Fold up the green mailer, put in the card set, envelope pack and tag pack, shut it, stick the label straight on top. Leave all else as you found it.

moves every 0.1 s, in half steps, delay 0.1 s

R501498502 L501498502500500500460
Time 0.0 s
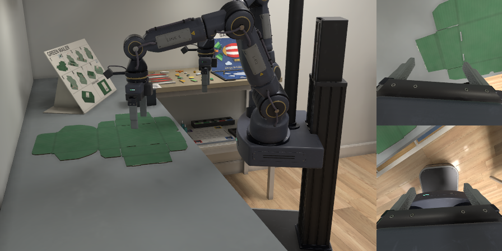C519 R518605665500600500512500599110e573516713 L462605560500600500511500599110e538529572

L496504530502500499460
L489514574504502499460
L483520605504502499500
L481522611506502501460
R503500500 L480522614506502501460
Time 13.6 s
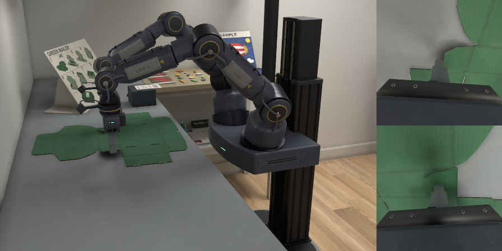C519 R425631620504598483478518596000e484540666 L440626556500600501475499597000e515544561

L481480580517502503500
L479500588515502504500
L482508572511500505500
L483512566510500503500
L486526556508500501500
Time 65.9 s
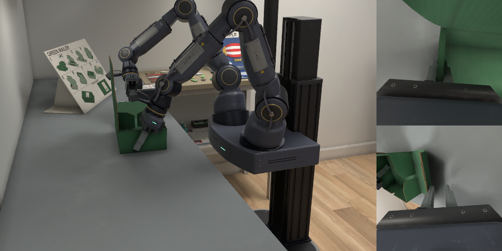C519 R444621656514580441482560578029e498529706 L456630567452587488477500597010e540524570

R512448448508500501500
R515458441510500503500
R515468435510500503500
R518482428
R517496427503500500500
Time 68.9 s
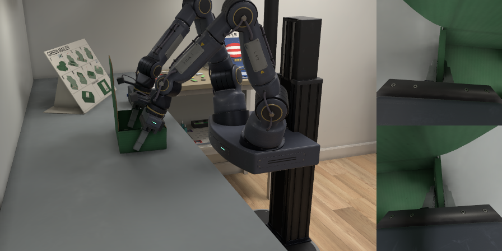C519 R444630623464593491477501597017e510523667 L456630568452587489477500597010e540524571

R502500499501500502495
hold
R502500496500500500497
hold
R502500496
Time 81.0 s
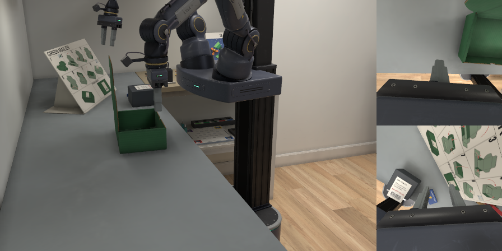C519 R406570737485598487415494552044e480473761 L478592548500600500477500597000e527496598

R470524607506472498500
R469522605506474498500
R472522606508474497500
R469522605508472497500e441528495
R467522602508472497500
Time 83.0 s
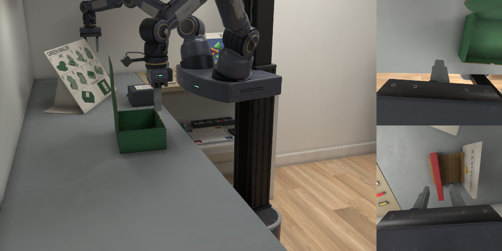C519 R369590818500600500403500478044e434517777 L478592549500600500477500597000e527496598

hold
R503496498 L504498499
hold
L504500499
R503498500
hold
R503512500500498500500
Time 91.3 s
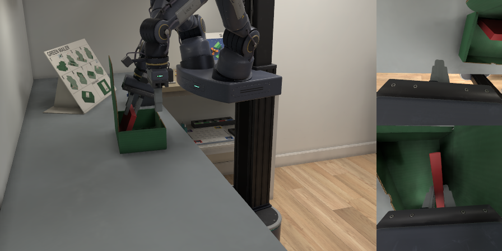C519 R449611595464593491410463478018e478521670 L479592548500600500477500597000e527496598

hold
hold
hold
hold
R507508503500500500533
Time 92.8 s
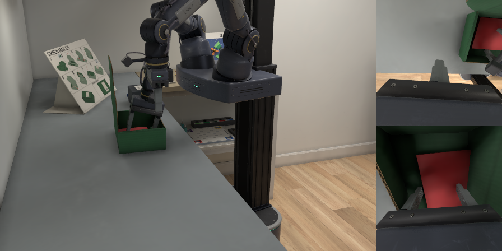C519 R457628597472596493407471478077e478530667 L479592548500600500477500597000e527496598

hold
hold
hold
R499500506
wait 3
R513458505 L530498474
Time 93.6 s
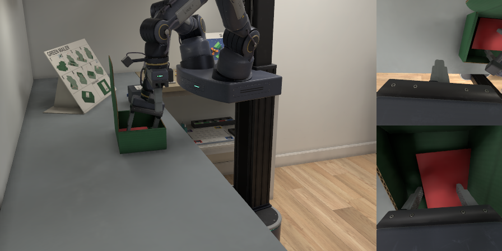C519 R457629597472596493407471478077e478530667 L479592548500600500477500597000e527496598

R524420510 L558498444
R528394512 L575496430498498501500
R519398521502500499467 L565498439
R496414549500500497500 L542498463
R476442581500500497500 L515498490
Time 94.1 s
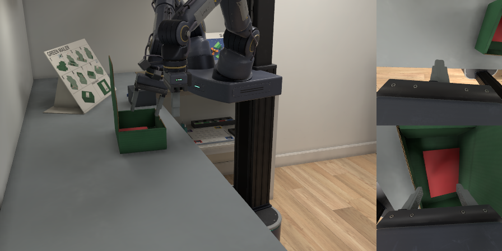C519 R462607601472596493407471477077e480515672 L493592534500600500476500597000e532498594

R462464598502500496500e457432567 L500496503
R459472602502500496500
R459476605502500496500
R459478602502500496500
R456478604501498494500 L501498502500500500500
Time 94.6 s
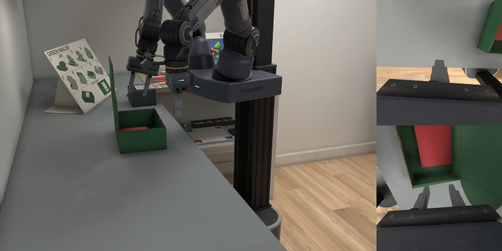C519 R452599626475597494406474477044e471496691 L494592533500600500477500597000e533499593

R457478606501498494500
R459476605502500496500
R459476605502500496500
R458476603502500496500
R456476604502500496500
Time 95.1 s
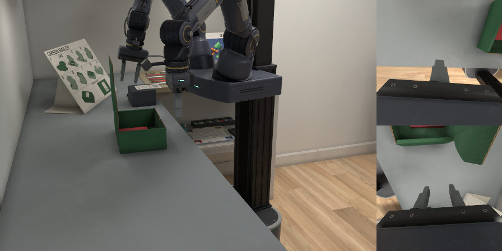C519 R439592657480598495405479476044e463483718 L494592533500600500477500597000e533499593

R458478603502500496500
R459478605502500496500
R458476603502500496500
R456476604502498496500
R459478602502498496500
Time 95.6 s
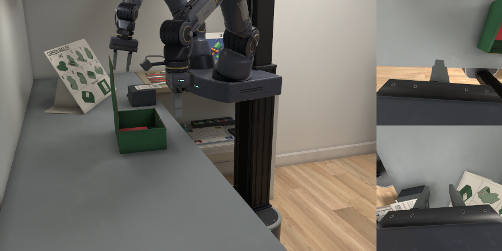C519 R427586684483598496405483475044e463478741 L494592533500600500477500597000e533499593

R461478604502500496500
R458476603502500496500
R456476604
R458478603500500497500
R457478606501500494500
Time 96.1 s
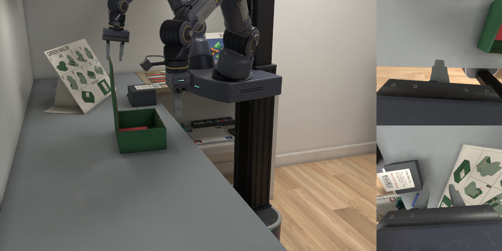C519 R417581708486599496404486474044e468477755 L494592533500600500477500597000e533499593

R458478603
R459478602502498496500
R459476605502498496500
R458476603502500496500
R458476603502500496500
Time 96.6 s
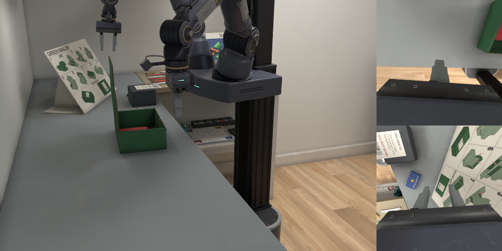C519 R406575735491600497404490473044e473476764 L494592533500600500477500597000e533499593

R459478605502498496500
R457478606
R459478602502500496500
R458476603502500496500
R458478603502498496500
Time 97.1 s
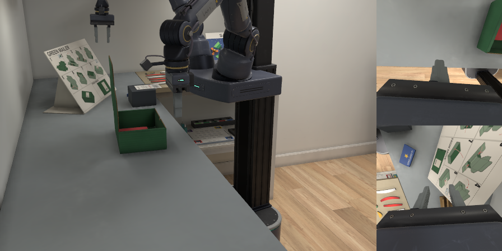C519 R393568765495600498404495472044e469479768 L493592533500600500477500597000e533499593

R456480604
R454484601502500496500
R444496594502500496500
R432512580500500497500
R422534555500500497500
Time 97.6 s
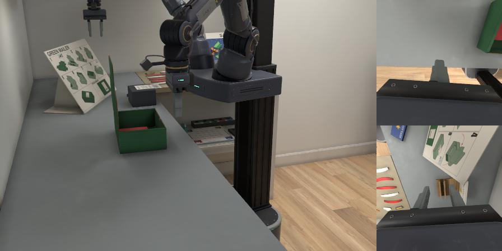C519 R379567791499600499404499472044e454491772 L493592533500600500477500597000e533499593

R415552533502500499500
R412566513
R417564504503500500500
R448540500
R483512500
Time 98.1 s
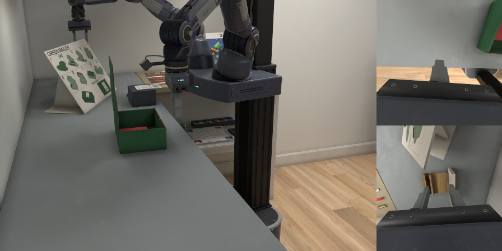C519 R359581795501600500404501471044e435512773 L493592533500600500477500597000e533499593

R501496502500500503500
R504496499
hold
hold
hold
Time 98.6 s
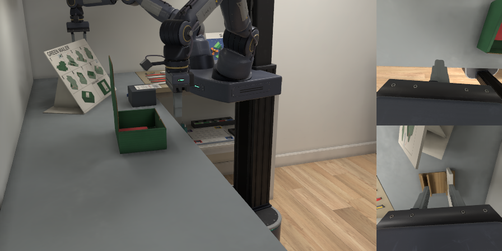C519 R358581795500600500404500471044e433515773 L493592533500600500477500597000e533499593

hold
hold
R503498498
hold
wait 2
B501496500
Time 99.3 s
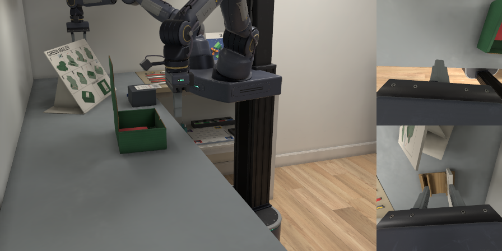C519 R359581795500600500404500471044e434515773 L493592533500600500477500597000e533499593

B505484500
B509469500
B512459500
B513458500
B510467500
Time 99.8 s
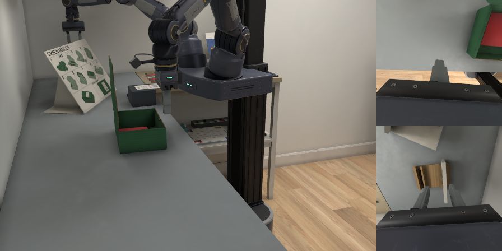C519 R348581805500600500404500471044e425516781 L483592544500600500477500597000e524499601

B505482500
hold
hold
hold
hold
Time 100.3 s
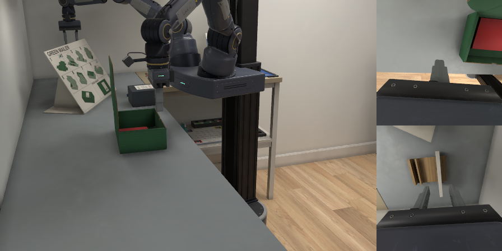C519 R344580809500600500404500471044e419514787 L479592548500600500476500597000e518499607

hold
hold
hold
R502528499
R502552499
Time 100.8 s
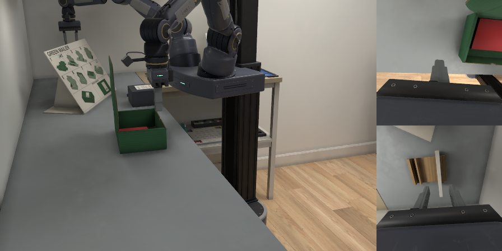C519 R344583810500600500404500471044e419515788 L479592548500600500477500597000e518499608

R503544500
hold
hold
hold
R502534499
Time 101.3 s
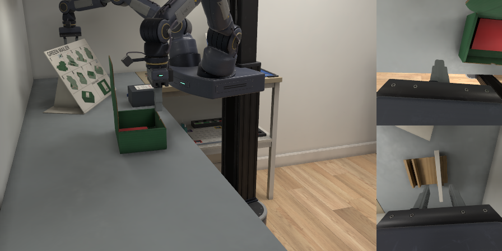C519 R344589810500600500404500471044e418517788 L479592548500600500477500597000e518499608

R503570500
R503586500
R503574500
R504550499
R503524500
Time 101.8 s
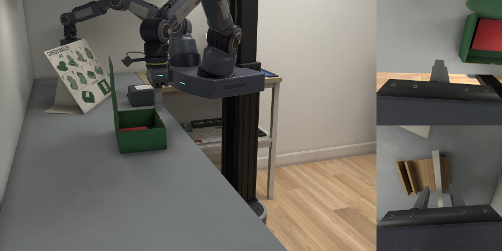C519 R344607809500600500404500471044e416523789 L479592548500600500477500597000e518499608

hold
hold
hold
R503498500500500500466
hold
hold
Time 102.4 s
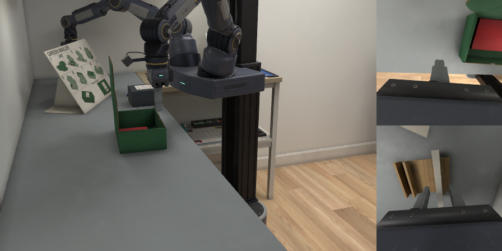C519 R344608810500600500404500471041e416524789 L479592548500600500477500597000e518499608

hold
hold
hold
hold
hold
R503450500
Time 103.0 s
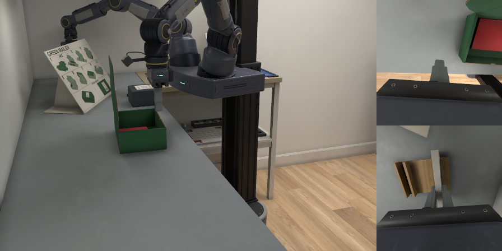C519 R344608810500600500404500471011e416524789 L479592548500600500477500597000e518499608

R510406503
R542404514
R579430525
R599444536
R601450536500500503500
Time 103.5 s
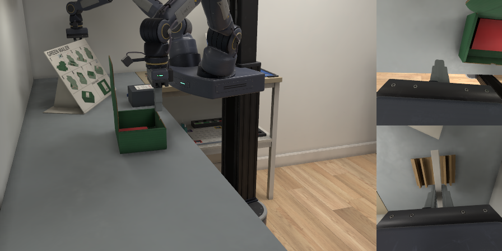C519 R355589813500600500404500471011e424509790 L479592548500600500477500597000e518499608

R600454534
R605452531
R603456518500498500500
R601460497498498501500
R589468459497498502500
